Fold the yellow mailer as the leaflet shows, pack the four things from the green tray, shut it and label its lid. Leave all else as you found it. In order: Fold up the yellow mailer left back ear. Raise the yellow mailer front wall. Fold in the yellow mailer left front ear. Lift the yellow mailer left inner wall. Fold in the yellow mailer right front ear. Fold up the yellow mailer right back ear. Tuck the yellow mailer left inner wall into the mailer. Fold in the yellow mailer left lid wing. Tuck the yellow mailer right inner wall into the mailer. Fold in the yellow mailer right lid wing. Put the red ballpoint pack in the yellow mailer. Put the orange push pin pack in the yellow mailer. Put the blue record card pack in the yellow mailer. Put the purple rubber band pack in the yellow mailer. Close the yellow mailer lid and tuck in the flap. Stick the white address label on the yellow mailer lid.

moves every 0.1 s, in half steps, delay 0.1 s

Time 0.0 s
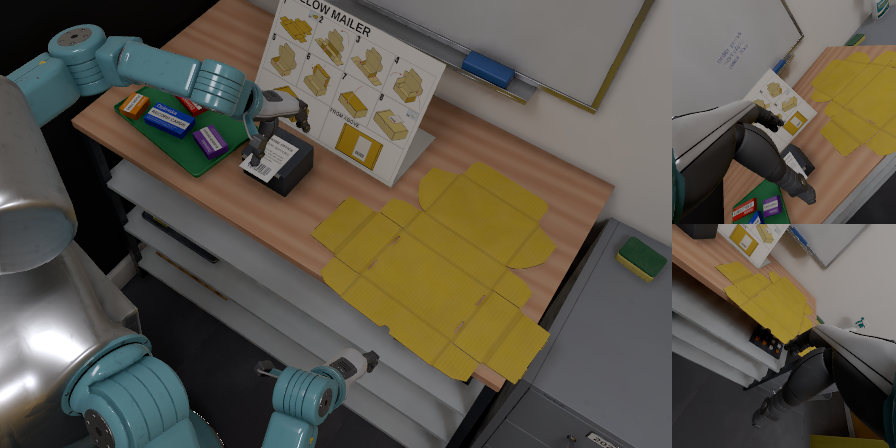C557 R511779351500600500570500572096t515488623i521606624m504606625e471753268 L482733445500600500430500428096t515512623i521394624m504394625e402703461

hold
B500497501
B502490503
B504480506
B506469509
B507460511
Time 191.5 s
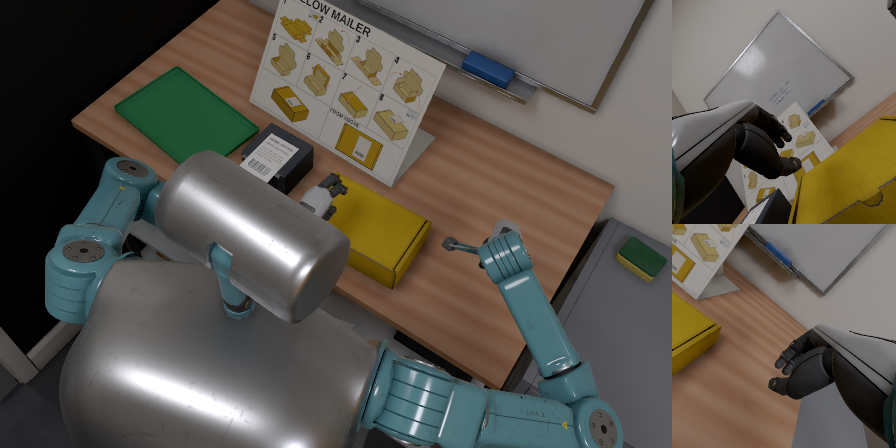C557 R581773412495600508554496584016t515531625i521562625m504562626e598749323 L509772443542564564466577446027t515475625i521432626m504432625e414750430

L500498500500500500500
L500500500
hold
hold
R499502502
R497502501
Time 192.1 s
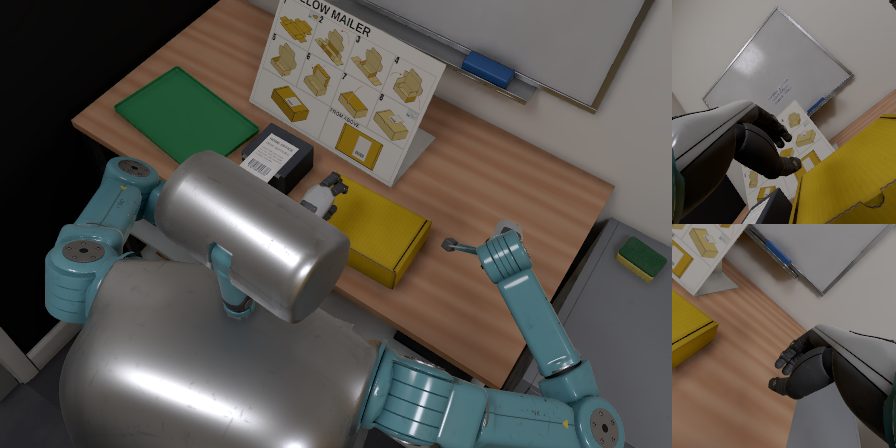C557 R581773412496600508554496584016t515531625i521562625m504562626e598749323 L509772443541564565465577446027t515475625i521432626m504432625e414750430

R497502501
hold
hold
B500501500
B501507497
B501520492
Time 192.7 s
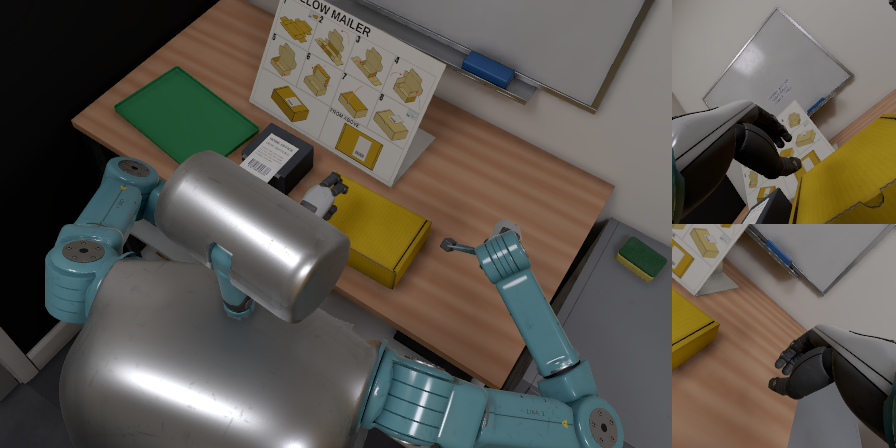C557 R581773412496600508554496584016t515531625i521562625m504562626e598749324 L509772443541564565465577446027t515475625i521432626m504432625e414750430

B502534488
B504546484
B505554481
B505557479
B504554480
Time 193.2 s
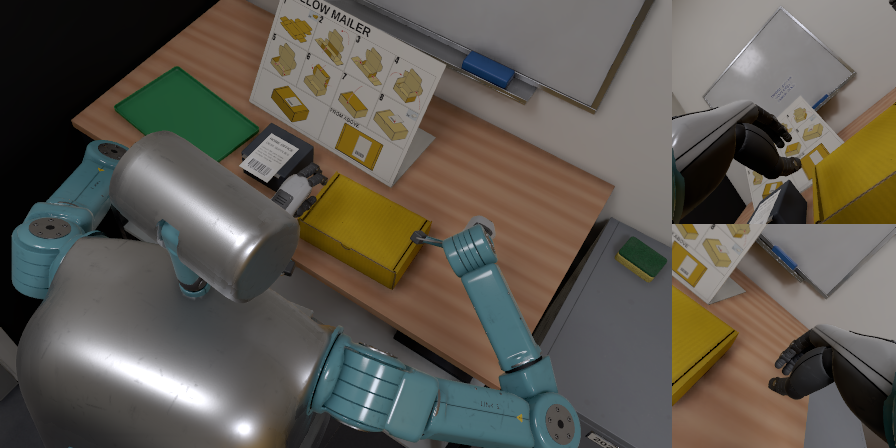C557 R567774415496600508558496581016t515531625i521562625m504562626e579749326 L497772449544564562463577447027t515475625i521432626m504432625e402750441

B504548482
B503539486
B502526490
B501511495
hold
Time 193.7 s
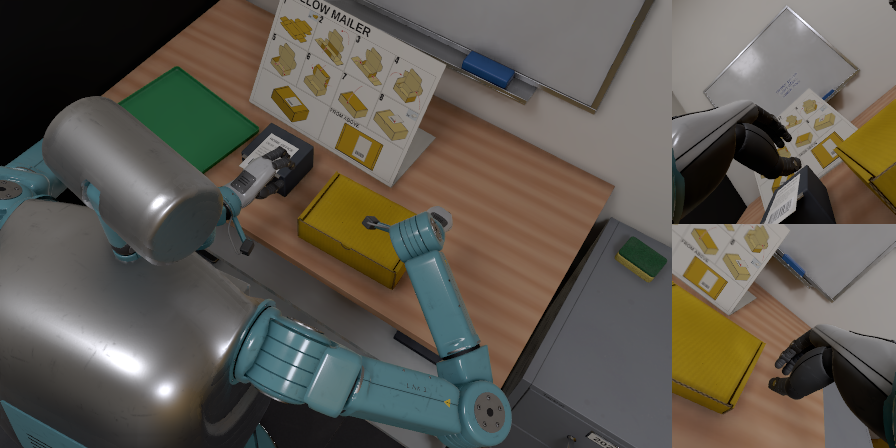C557 R549773419497600508563495577016t515531625i521562625m504562626e556749329 L481772458549564559460577450027t515475625i521432626m504432625e387750456

hold
hold
hold
hold
hold
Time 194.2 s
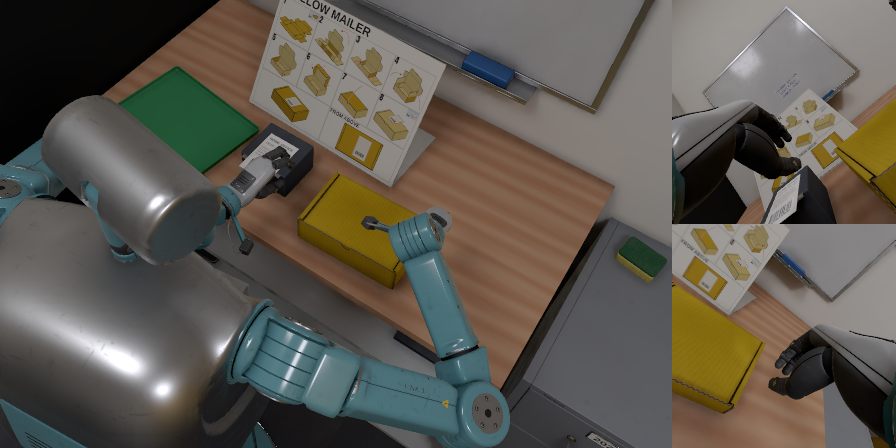C557 R550773419497600508563496577016t515531625i521562625m504562626e557749329 L482772458548564559459577450027t515475625i521432626m504432625e387750456

L465508507501496498500
L429516515503494499500
L414520517504492498500e427498499
L419522516504492498500e432496495
L437532517506492494500e445504489
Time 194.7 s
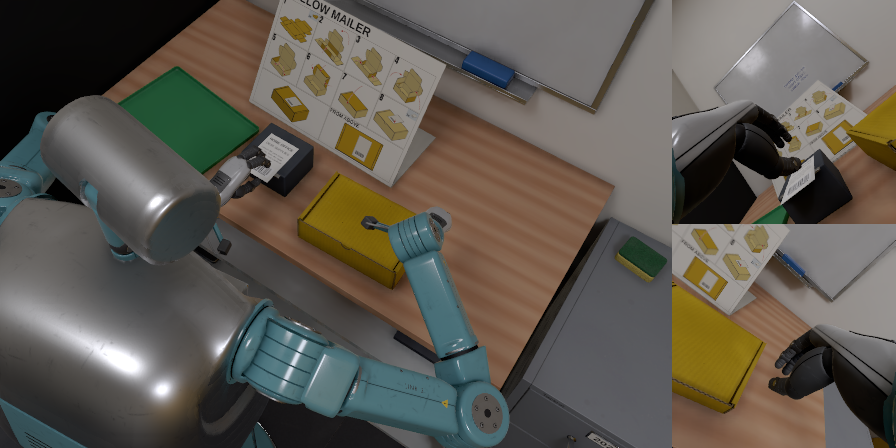C557 R550773419497600508563496577016t515531625i521562625m504562626e557749329 L468775461547562563463578450027t515475625i521432626m504432625e376750455

L455546519510494492500e465516485
L482566522515496491500e493530481
L504574519518498490500e518540478
L510550511513500491500e518528486
hold
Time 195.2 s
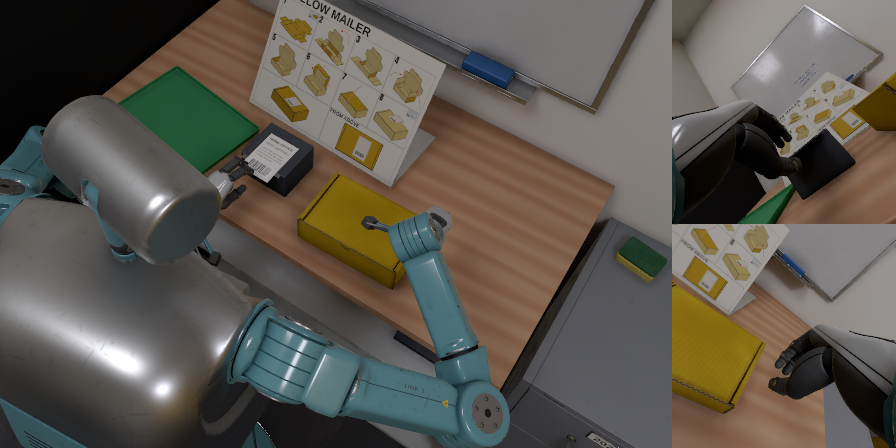C557 R550773419497600508563496577016t515531625i521562625m504562626e557749329 L461789466549551571471586458027t515475625i521432626m504432625e370756451

hold
hold
L509502513t500498500i500502500m500502501
L517502525t500495499i500504499m500501500
L521502527t500498500i500501500m500501500
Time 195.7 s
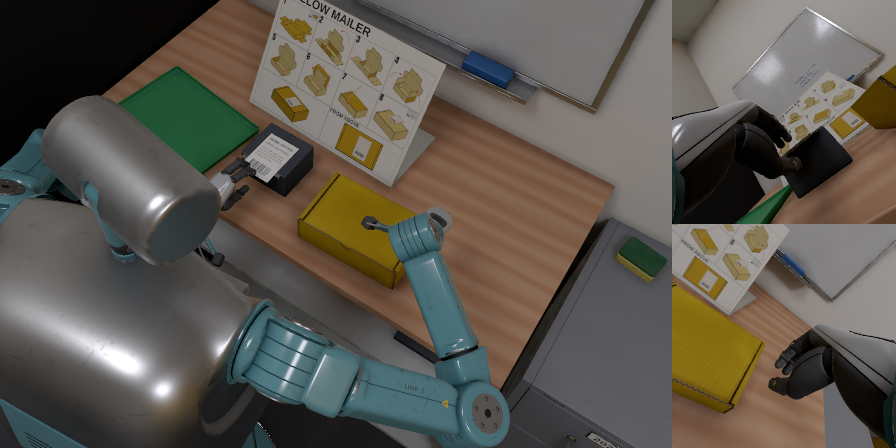C557 R550773419497600508563496577016t515531625i521562625m504562626e557749329 L463790468549550572472587459026t515474624i521433626m504433626e371757451

L517502525
L516502524i500499500
L514500523
L509500513
hold
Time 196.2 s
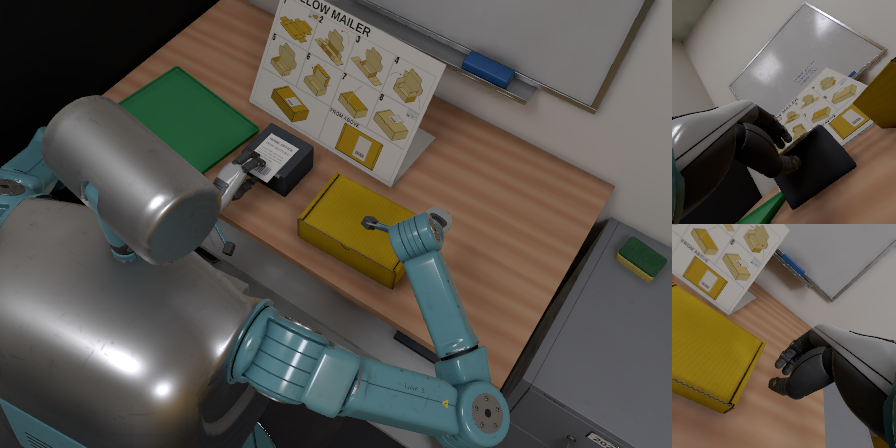C557 R550773419497600508563496577016t515531625i521562625m504562626e557749329 L467791474549550572472587459024t515473625i521434625m504433625e374756451

hold
hold
hold
L501502498
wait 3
Lt500495500i500504500m500505500
hold
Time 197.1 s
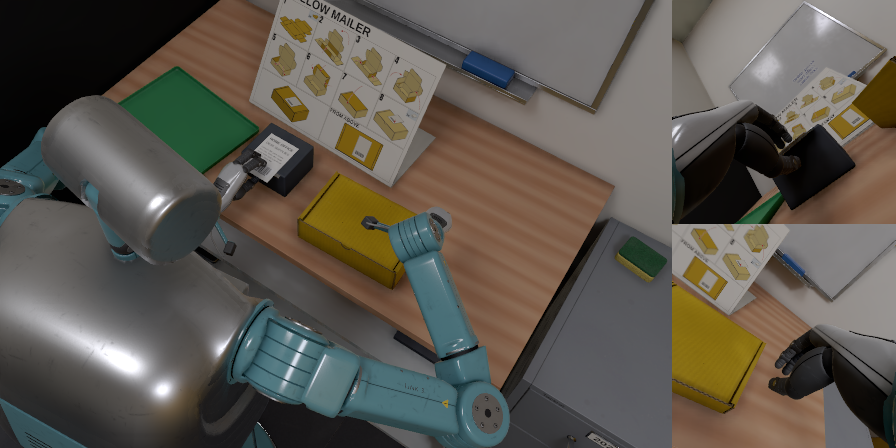C557 R550773419497600508563496577016t515531625i521562625m504562626e557749329 L467791474549550571472587459024t515472625i521434625m504434625e375756451

Lt500495500i500505500m500505500
Lt500495500i500505500m500505500
Lt500495500i500505500m500505500
Lt500495500i501500500m500500499
Lt500495500i500499500
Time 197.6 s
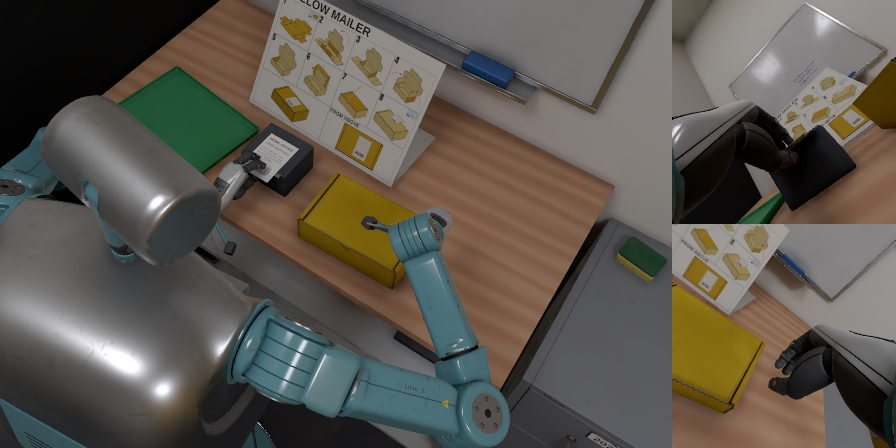C557 R550773419497600508563496577016t515531625i521562625m504562626e557749329 L467791474549550572472587459009t516464625i521440626m504440626e375756451

Lt500495500m500499500
Lt500495500
Lt500498499i500503499m500501500
Lt500497498i500505499m500502499
hold
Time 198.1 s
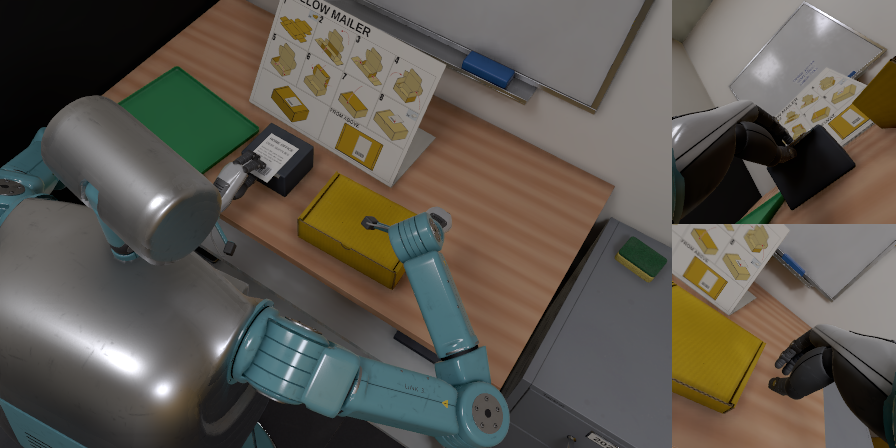C557 R550773419497600508563496577016t515531625i521562625m504562626e557749329 L467791474549550571472587459004t516458624i521439625m504439626e375756451

Lt500497499i500505499m500503499
hold
hold
L500490500e500488507
L500476500
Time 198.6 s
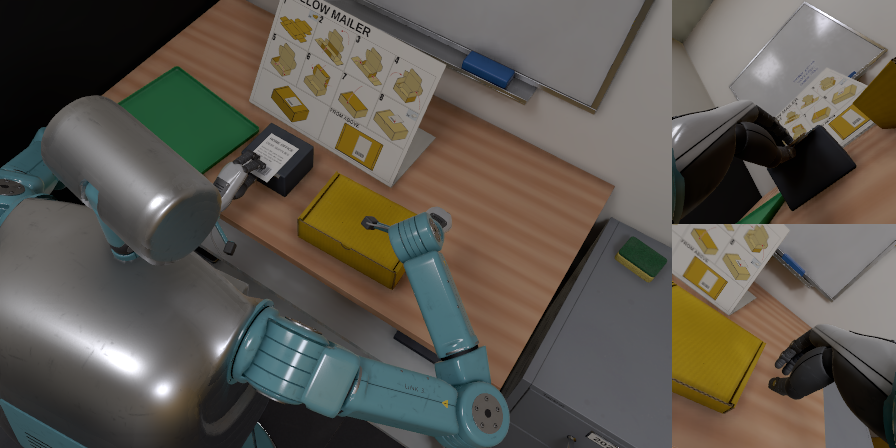C557 R550773419497600508563496577016t515531625i521562625m504562626e557749329 L467791474549550572472587459001t516457623i521441626m504440625e375756451

L500464500
L499456497t500498499
L498448499
L499444502e490472515
L502440501e492470516
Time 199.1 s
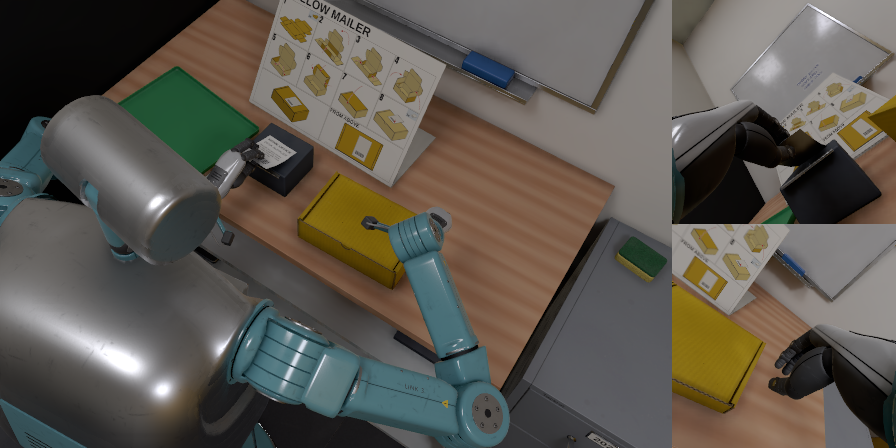C557 R550773419497600508563496577016t515531625i521562625m504562626e557749329 L467779474549550571472587459000t516456623i521443625m504442625e373752454

L498442496e490474513
L479448470e482484506
L464458444e477494500
L479468435e498508496
L506478438e531520496
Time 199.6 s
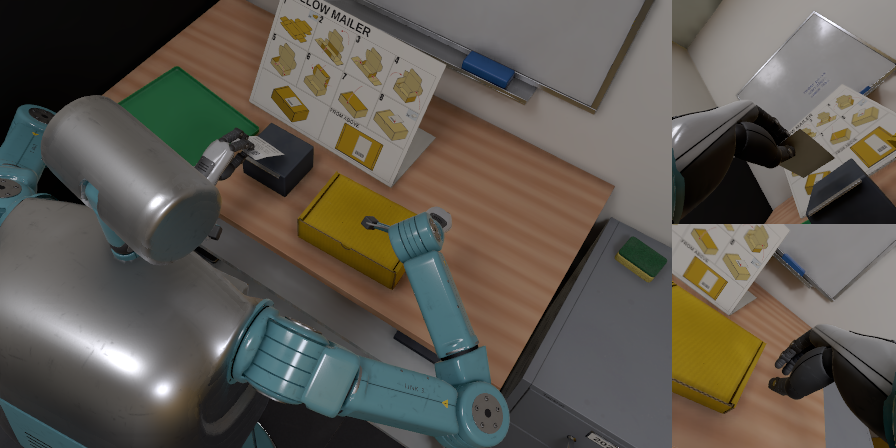C557 R550773419497600508563496577016t515531625i521562625m504562626e557749329 L462766466549550571472587459000t516456623i521443625m504442625e369746456

L547490447e570530494
L578498454e597532488
L593500457e607530480
L593500457e604526473
L593502457500498500500e599524465
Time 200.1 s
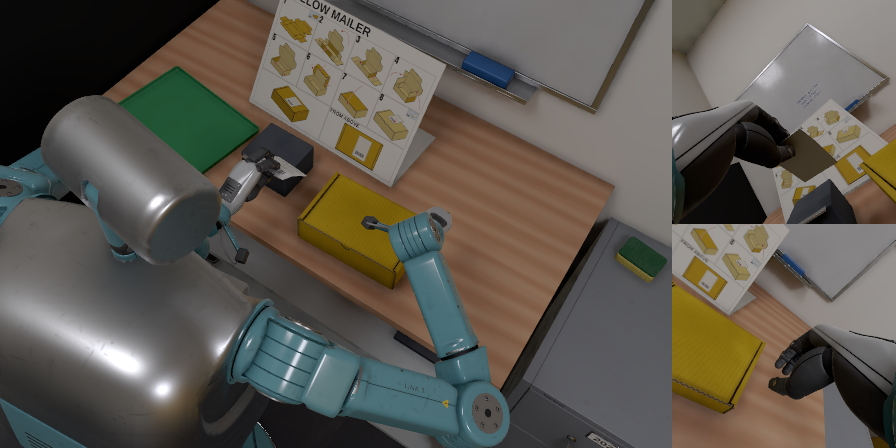C557 R550773419497600508563496577016t515531625i521562625m504562626e557749329 L479764453549550572472587459000t516456623i521443625m504442625e388753453

L593500457e587534451
L593500457
L592500458500500500500
L592500458
L593500457500500500500e568524425
